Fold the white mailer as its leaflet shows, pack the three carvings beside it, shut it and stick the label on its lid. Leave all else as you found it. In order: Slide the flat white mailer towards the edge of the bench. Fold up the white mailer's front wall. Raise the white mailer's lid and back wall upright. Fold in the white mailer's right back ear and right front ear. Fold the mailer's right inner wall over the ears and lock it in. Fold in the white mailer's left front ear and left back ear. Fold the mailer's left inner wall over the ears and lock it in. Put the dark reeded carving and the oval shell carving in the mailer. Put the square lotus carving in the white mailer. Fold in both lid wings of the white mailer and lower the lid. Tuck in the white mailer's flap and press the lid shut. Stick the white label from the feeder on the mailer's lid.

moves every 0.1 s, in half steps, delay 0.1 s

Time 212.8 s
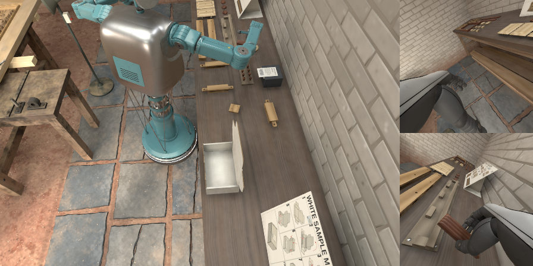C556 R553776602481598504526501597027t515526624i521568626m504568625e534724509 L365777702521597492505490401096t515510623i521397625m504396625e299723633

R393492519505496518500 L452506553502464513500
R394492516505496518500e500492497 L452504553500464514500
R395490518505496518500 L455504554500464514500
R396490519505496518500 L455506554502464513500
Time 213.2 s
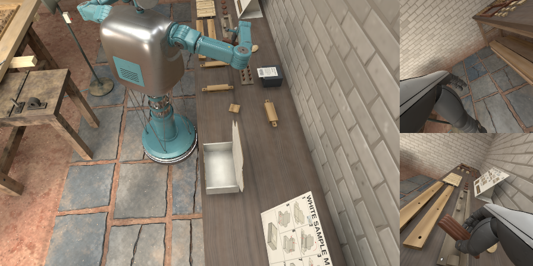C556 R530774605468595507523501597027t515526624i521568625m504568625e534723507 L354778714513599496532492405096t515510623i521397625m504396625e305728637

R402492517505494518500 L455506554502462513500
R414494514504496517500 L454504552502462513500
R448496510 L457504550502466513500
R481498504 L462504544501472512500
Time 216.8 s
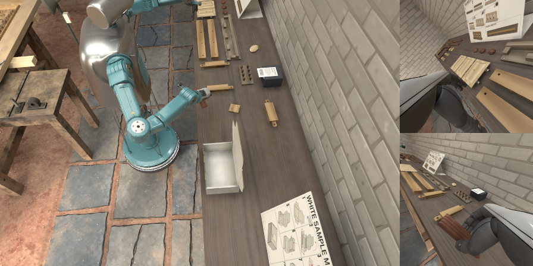C556 R483772483481590540590500543027t515526624i521568626m504568625e419728405 L477779691500600500479500402096t515510623i521397625m504396625e393734658

R500500500500498500500 B541487424
B540487425
B538488428
R499500498 B535489433
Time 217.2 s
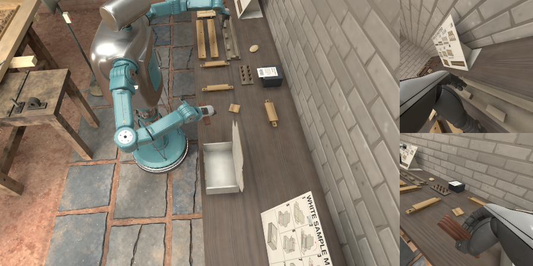C556 R488772455490590543598500522027t515526624i521568626m504568625e408728394 L530779658499600500457500410096t515510623i521397625m504396625e440734646

B532490441
B527492450
B522494460
B516496471
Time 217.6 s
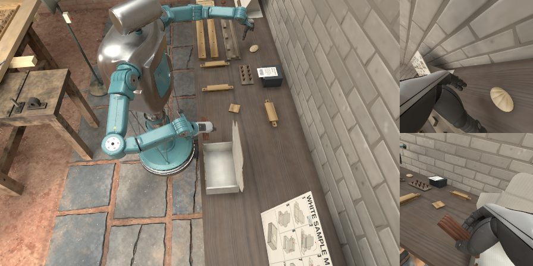C556 R487773433498590544600500505027t515526624i521568626m504568625e396728386 L563779627499600500442500418096t515510623i521397625m504396625e475734628

B509498483
hold
hold
hold
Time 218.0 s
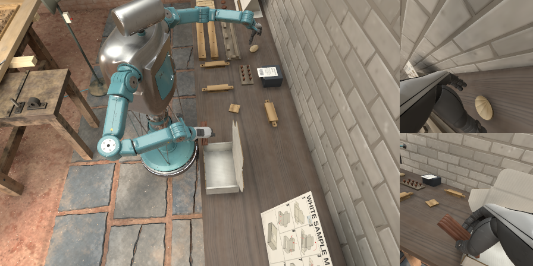C556 R486772428500590544600500501027t515526624i521568626m504568625e393728385 L571779618500600500439500421096t515510623i521397625m504396625e486734621

hold
hold
hold
hold
L506534508500502500500
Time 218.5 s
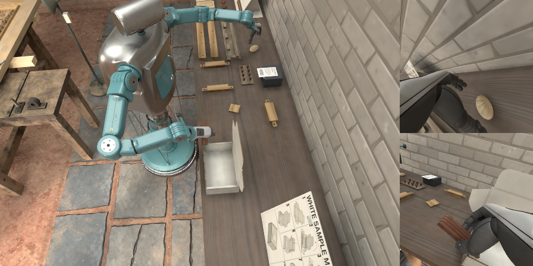C556 R486772428500590544600500501027t515526624i521568626m504568625e393728385 L570779618500600500439500421096t515510623i521397625m504396625e485734622

L510566518
L509584520500504500500
L510578518
L508566511
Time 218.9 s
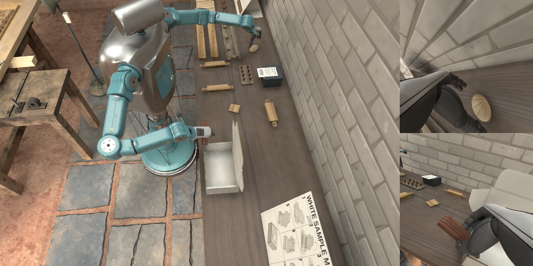C556 R486772428500590544600500501027t515526624i521568626m504568625e393728385 L572790621500600500437500422096t515510623i521397625m504396625e485738620

L506550505
L502536503
L501524502
L500512503
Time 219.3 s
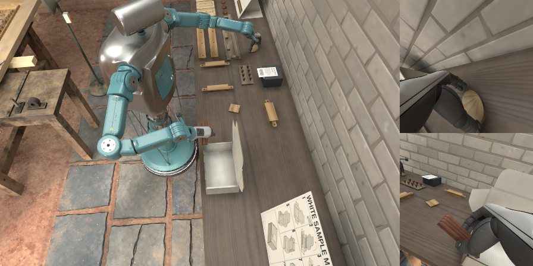C556 R486772428500590544600500501027t515526624i521568626m504568625e393728385 L573802623500600500437500422096t515510623i521397625m504396625e486742616

L500504500
hold
hold
Lt500491501i500508501m500505500
Lt500485501i500514501m500511500
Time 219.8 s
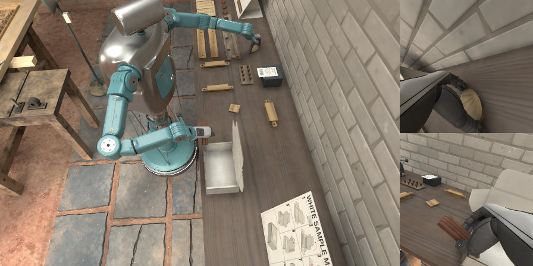C556 R486772428500590544600500501027t515526624i521568626m504568625e393728385 L573803623500600500437500422096t515510623i521397625m504396625e486742616

Lt500485501i500514501m500512500
Lt500494500i500510500m500512500
Li500501500m500499500
Lt501491501i499504501m500498500
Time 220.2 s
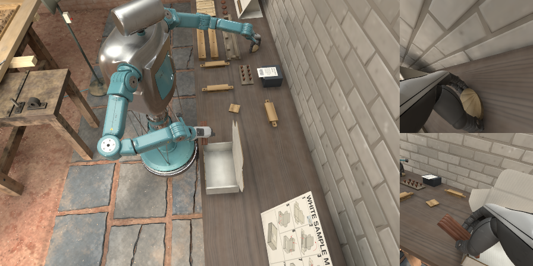C556 R486772428500590544600500501027t515526624i521568626m504568625e393728385 L573803623500600500437500422075t515499624i521409625m504409625e486742616

Lt501483501i499507501m500499500
Lt501483501i499510501m500503500
Lt500485500i500513500m500505500
hold
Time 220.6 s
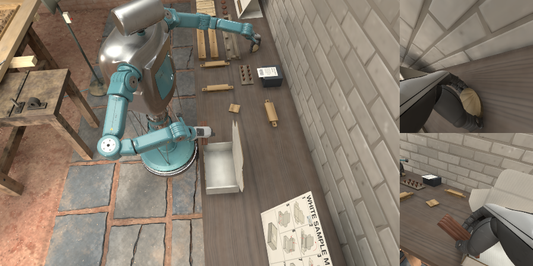C556 R486772428500590544600500501027t515526624i521568626m504568625e393728385 L573803623500600500437500422073t515495625i521408626m504407625e486742616

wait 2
L500480500
L500458500
L500432500
L500418500
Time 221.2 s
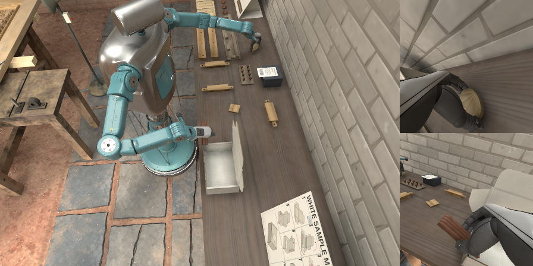C556 R486772428500590544600500501027t515526624i521568626m504568625e393728385 L573799623500600500437500422073t515496625i522408626m504407625e486741617

L500412500e501464522
L500418500
L498450501
L500482500
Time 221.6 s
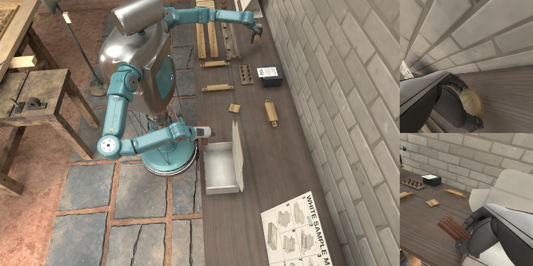C556 R486772428500590544600500501027t515526624i521568626m504568625e393728385 L573782623500600500437500422073t515496625i522408626m504407625e486734621

hold
hold
hold
B499496502
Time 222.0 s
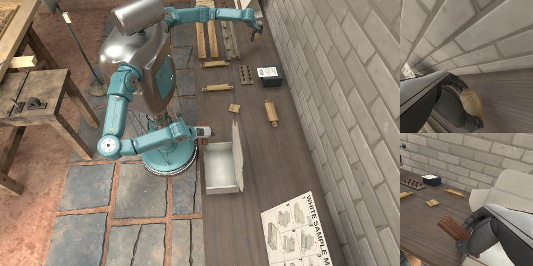C556 R486772428500590544600500501027t515526624i521568626m504568625e393728385 L573779623500600500437500422073t515496625i522408626m504407625e486734621

B499489504
B499481507
B498473510
B498466513
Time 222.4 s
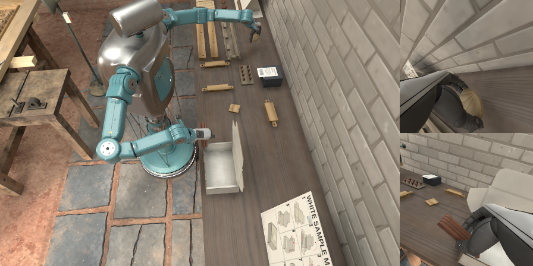C556 R486772424499590544600500502027t515526624i521568626m504568625e393728381 L570780620500600500438500421073t515496625i522408626m504407625e483734618

B497459516
B497453518
B497448520
B497443522
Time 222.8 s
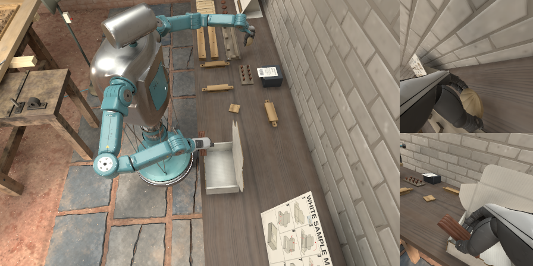C556 R484772411497590544600500507027t515526624i521568626m504568625e394728364 L558780611500600500442500418073t515496625i522408626m504407625e473734605

B497439523
B496435525
B496432526
B496430527
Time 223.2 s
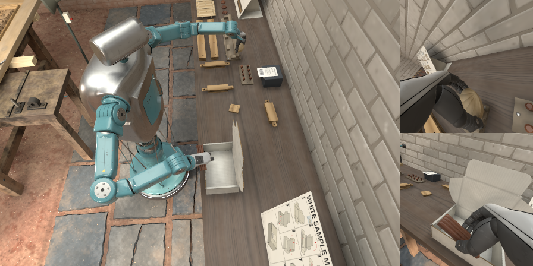C556 R483772391493590543599500515027t515526624i521568626m504568625e396728338 L542780596500600500448500414073t515496625i522408626m504407625e458734585

Rt502516496i499488497m501495499 B497430527
B497430527
B496431526
B496432526
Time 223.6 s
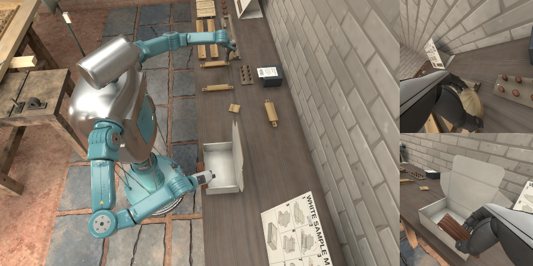C556 R484772368490590543597500523027t515526624i521568626m505569625e402728309 L526780577500600500456500410073t515496625i522408626m504407625e443734560

B496434525
B497438524
B497442522
B497447520
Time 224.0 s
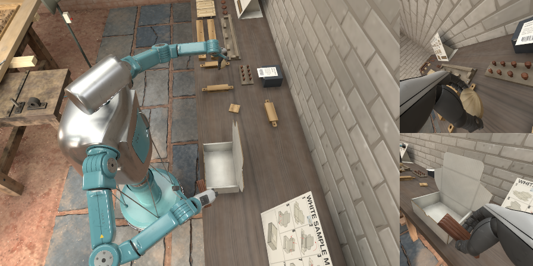C556 R486772348487590542595500530027t515526624i521568626m505568626e409728282 L513779559500600500462500407073t515496625i522408626m504407625e431734535

B497453518
B497459516
B498465513
B498472511
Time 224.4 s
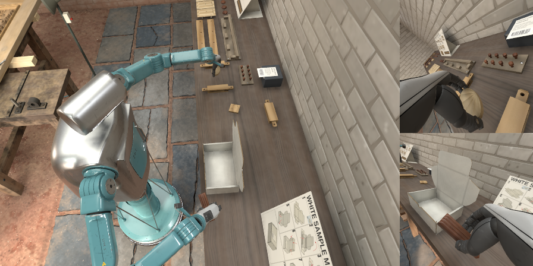C556 R489772333485590541594500535027t515526624i521568626m505568626e416728262 L504779546500600500467500405073t515496625i522408626m504407625e423734516

B499480508
B499488505
hold
hold
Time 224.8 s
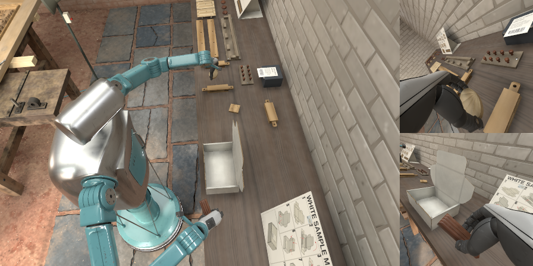C556 R490772328484590541593500537027t515526624i521568626m505568626e419728254 L501779541500600500470500405073t515496625i522408626m504407625e420734508

hold
hold
hold
L500498461500508500500t501485500i498511501m501504500
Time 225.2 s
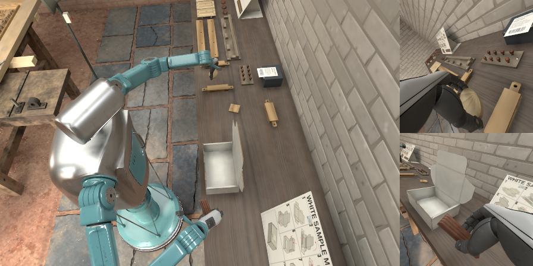C556 R490772328484590541593500537027t515526624i521568626m505568626e419728254 L501779541500600500469500405073t515496625i522408626m504407625e420734508

L500498424500516500500
L500498400500520500500
L501498390500522500500
L501500387498522501500
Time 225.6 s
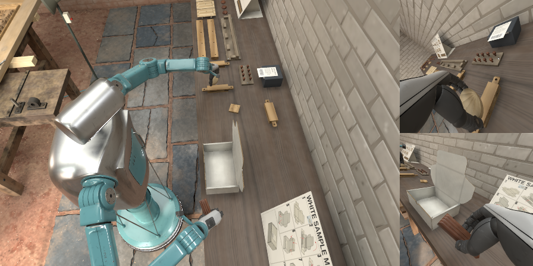C556 R490772328484590541593500537027t515526624i521568626m505568626e419728254 L501779525500600500459500409073t515496625i521408626m504407625e417735509

L501500387498522501500
L500500385498524501500e512512489
L501498387500524500500e517512486
L501496387500524500500e523516481
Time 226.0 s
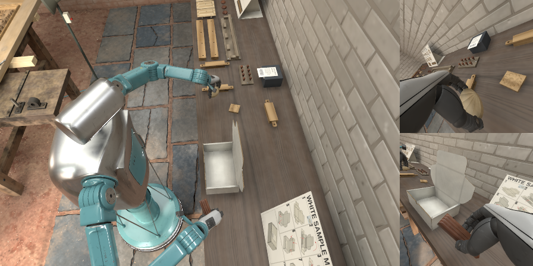C556 R490772328484590541593500537027t515526624i521568626m505568626e419728254 L501779501500600500444500417073t515496625i521408626m504407625e418738507

L501498387498522501500e529520475
L501498387498522501500e533522470
L502498388500524500500e536520465
L501498387500524500500e538520461
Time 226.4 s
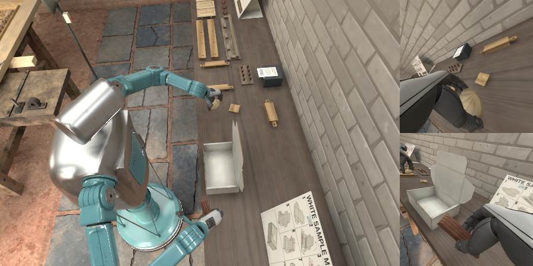C556 R490772328484590541593500537027t515526624i521568626m505568626e419728254 L501778477500600500431500427073t515496625i521408626m504407625e423742502

L501498387498522501500e541520457
L501498387498522501500
L502498388500524500500
L502498388500524500500
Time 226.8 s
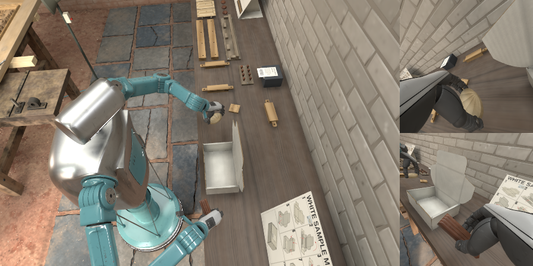C556 R490772328484590541593500537027t515526624i521568626m505568626e419728254 L501778453500600500420500440073t515496625i521408626m504407625e432747492

L501498387498522501500
L501498387498522501500e542508438
L499500388500524500500e541504437
L499498388499524498500e538502432
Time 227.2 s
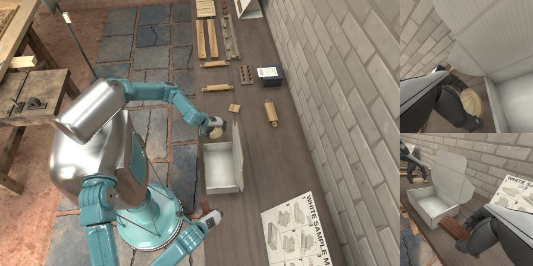C556 R490772328484590541593500537027t515526624i521568626m505568626e419728254 L501778429500600500411500454073t515496625i521408626m504407625e441750479

L501498387499522498500e534502427
L501498387500522500500e532498424
L501498387500524500500e529496423
L502498388500524500500e525492424
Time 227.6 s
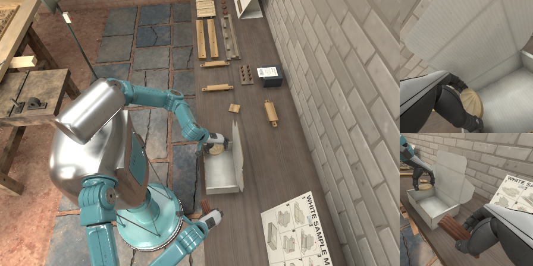C556 R490772328484590541593500537027t515526624i521568626m505568626e419728254 L501777405500600501405500470073t515496625i521408626m504407625e448750464

L501498390498522501500
L500496395497522500500
L500498410499518498500
L501500446499512498500
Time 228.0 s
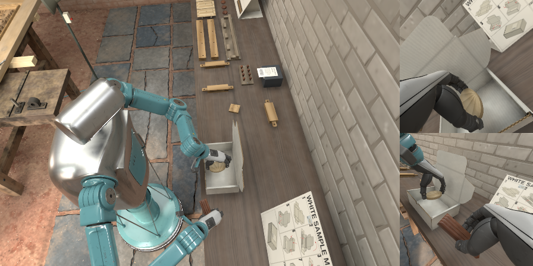C556 R490772328484590541593500537027t515526624i521568626m505568626e419728254 L501777382500600500401500486073t515496625i521408626m504407625e453748448

hold
hold
hold
Rt503517496i500489497m499495498
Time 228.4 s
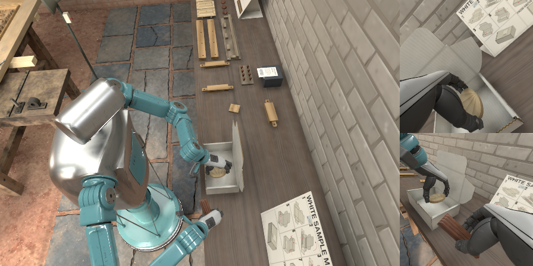C556 R490772328484590541593500537027t515526624i521568626m505568626e419728254 L501777378500600500401500489073t515496625i521408626m504407625e453747443

Lt500485499i499512500
L504512499500502500500
L515536497500508500500
L520558498501510502500
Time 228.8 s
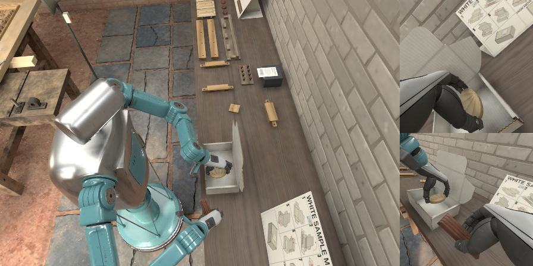C556 R490772328484590541593500537027t516526625i521568626m504568625e419728254 L502779378500600500400500491073t515496624i521409626m504408625e453748443

L516570498e490516502
L510572500e488518501
L507566500499500498500e486520500
L504556499
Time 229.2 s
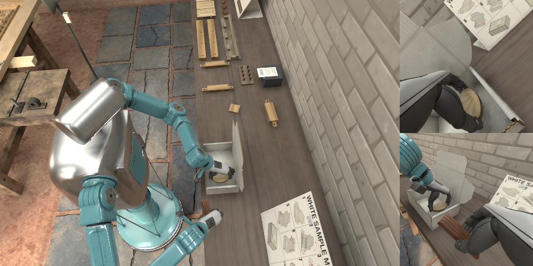C556 R490772328484590541593500537027t516526625i521568626m504568625e419728254 L505793378499600500400499494073t515496624i521409626m504408625e451751443

Rt501516495 L502542499
L500528500
L500518500
L500510500
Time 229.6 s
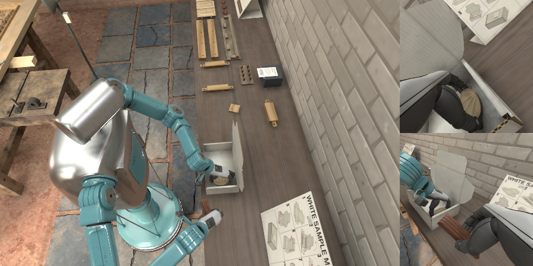C556 R490772328484590541593500537027t516526624i521568626m504568625e419728254 L506801377500600500400500494073t515496624i521409626m504408625e449754443

hold
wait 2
Lt500492500i500506500m501502500
Lt500499500i500501500m500501500
Lt500501500i500499500m500499500
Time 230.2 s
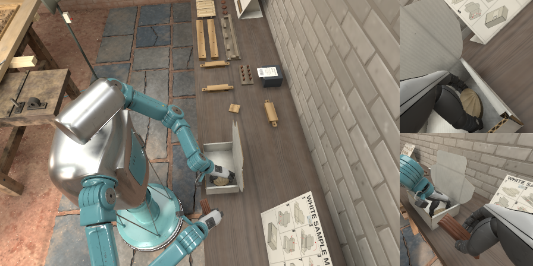C556 R490772328484590541593500537027t516526624i521568626m504568625e419728254 L505802377500600500400500494073t515496624i521409626m504408625e448755443

Lt500501500i500498500m500498500
Lt500502500i500498500m500497500
Rt500517496m501495498 Lt500502500i500497500m500497500
Lt500508500i500493500m500494500
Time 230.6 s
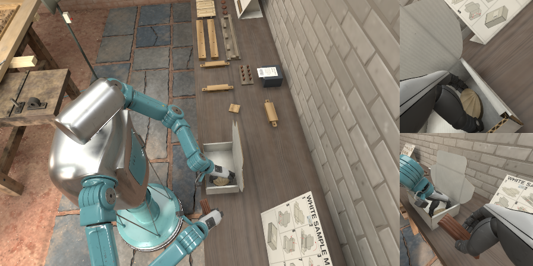C556 R490772328484590541593500537027t516526624i521568626m504568625e419728254 L505802377500600500400500494078t515499624i521406625m504406625e448755443

Lt500507500i500495500m500496500
Li500498500
Lt501501500
hold
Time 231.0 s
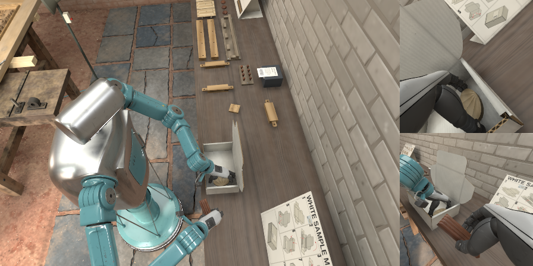C556 R490772328484590541593500537027t515526624i521568626m505568625e419728254 L506802377500600500400500494090t515506624i521401626m504401626e448755443

hold
R502500528498488497500 L498482501t500494500i500504500m500504500
R506502554494476492500 L497460502
R509502572493470490500 L494432502t500495500i500504500m500505500
R508504577494466487500 L487414502t500497500i500504500m500504500e522470507
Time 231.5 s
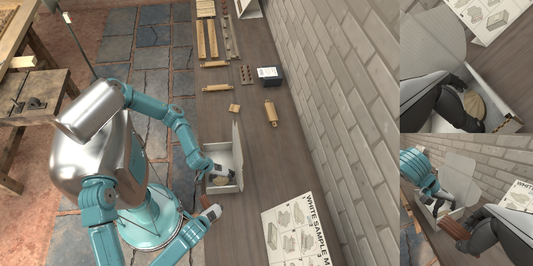C556 R491773335483591536588498547027t514526624i521568626m505569625e423734257 L505797378500600500400500494081t515501624i521405626m504404625e449754443

R506504579494466487500 L467410499t500495501i500502500m500501500
R506504579492466489500 L452418502t500498500m500502500
R506502579492466489500 L450442523503502500500t500497500i500501500
R508502580494466487500 L462464551503504500500t500492500i500505500m500503500
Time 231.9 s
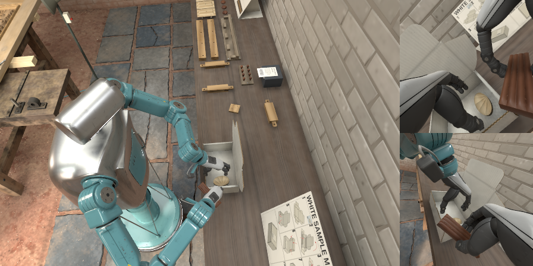C556 R492774351482595527573494568027t514526624i521568626m505569625e435745268 L498779378500600500400500495075t515497625i521407626m504407625e452749445

R508502580494466487500t503516495 L483484580501508502500t500501500i500501500m500501500
R508504580492466489500 L502494601498508501500e481498601
R506504579492466489500 L512498611500508500500e474492609
R506504579494464487500 L513498613501510502500e467488606
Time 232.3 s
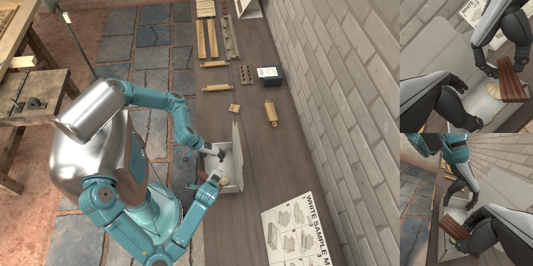C556 R494775368485597517554493584027t515526624i521568626m505568625e447749281 L495775396501600500400501500073t515497625i521409626m504409625e450749460

R506502579495466489500 L512498611501510502500e459486602
R506502579495466489500 L512498611500508500500e453482597
R506504579494466487500 L513498613500508500500
R504504578492466489500 L513498613500510500500
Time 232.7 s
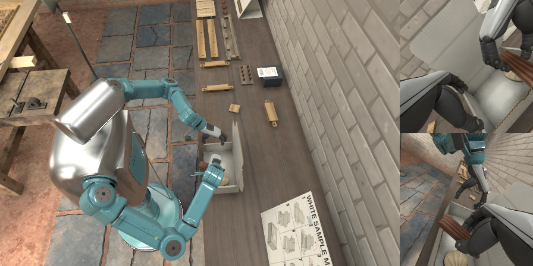C556 R496776384489599510530494595027t516526624i521568626m505568625e457749297 L498775420501600500400500506074t515498625i521409626m504409625e442746482

R504504578492466489500 L512498611500510500500
R506502579494466487500 L517498611500508500500
R506504571495468489500 L527502608500508500500
R505502563496472491500 L535506605501510502500
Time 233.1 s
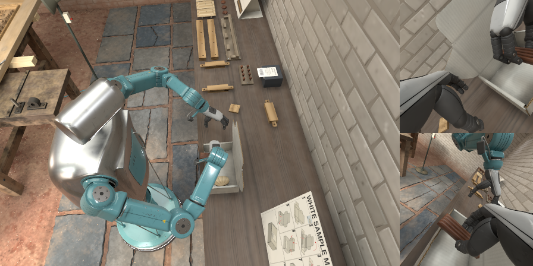C556 R497776400496600502504498600027t516526624i521568626m505568625e465746314 L501774443501600500401501513074t515498625i521409626m504409625e430741498

R502502538497484492500 L542508602501510502500
L547508602500508500500
R500500500 L547510599500508500500
L549508600500508500500
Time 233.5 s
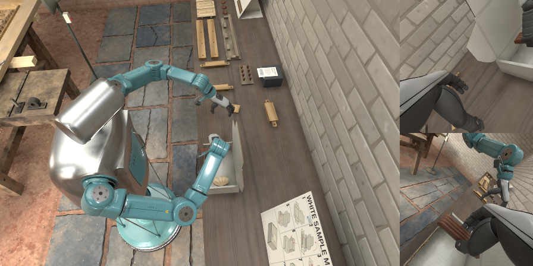C556 R498777407500600500494500600027t516526624i521568626m505568625e467744323 L510776465500600500402499520074t515498625i521409626m504409625e424736505

L547508602500510500500
L546510600500510497500
L544510594500508497500
L539508583502506499500
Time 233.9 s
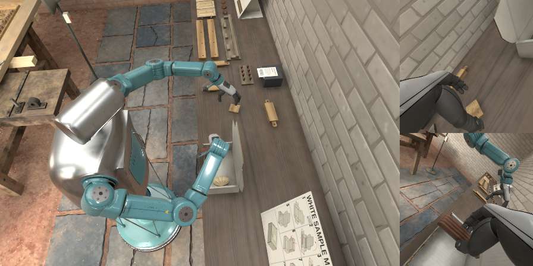C556 R498777407500600500495500600027t516526624i521568626m505568625e467744323 L520778486500600500404500527074t515498625i521409626m504409625e426734504

L523506550
L508502519503502500500
Rt501516496
hold
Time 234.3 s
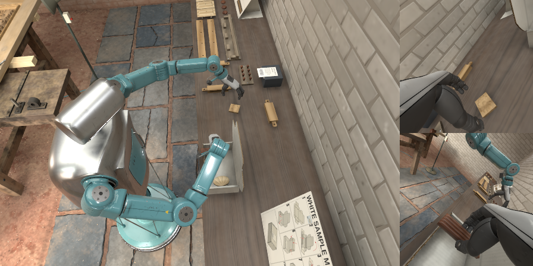C556 R498777407500600500495500600027t516526624i521568626m505568625e467744323 L525779495500600500404500529074t515498625i521409626m504409625e431733501

hold
hold
R501500502
hold
hold
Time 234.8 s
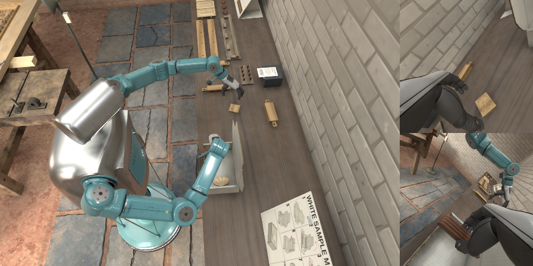C556 R498777407500600500495500600027t515526624i521568626m505568625e467744323 L525779495500600501404500529074t515498625i521409626m504409625e431733501

hold
R517514500
R534532500
R536548502
R524556503
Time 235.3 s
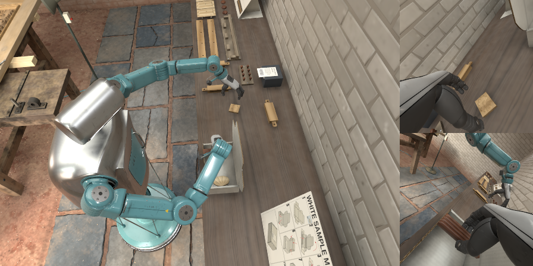C556 R502780407500600500495500600027t515526624i521568626m505568625e467744325 L525779495500600501404500529074t515498625i521409626m504409625e431733501

R513564501500500500500
R507564500
R504556499
R504542499
